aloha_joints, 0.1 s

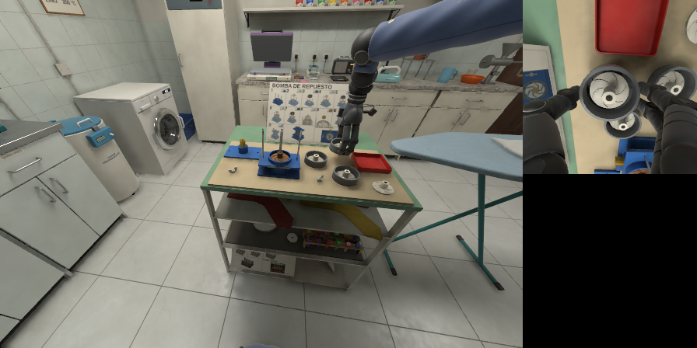R joints 131 29 -135 91 -68 34 -33, 841 -270 87, -1 0 -100, -100 4 1, 88, tips 0 -57 176, 15 53 178, -15 53 178. Torso joints 457. Base. Camera 142 4 464, 77 9 -63, 11 -99 0
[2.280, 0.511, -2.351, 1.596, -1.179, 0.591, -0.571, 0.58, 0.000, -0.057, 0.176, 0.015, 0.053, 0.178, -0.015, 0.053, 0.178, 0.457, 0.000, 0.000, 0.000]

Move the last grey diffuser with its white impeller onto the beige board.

[2.220, 0.545, -2.292, 1.609, -1.207, 0.523, -0.569, 0.48, 0.000, -0.041, 0.176, 0.015, 0.039, 0.177, -0.015, 0.039, 0.177, 0.457, 0.000, 0.000, 0.000]
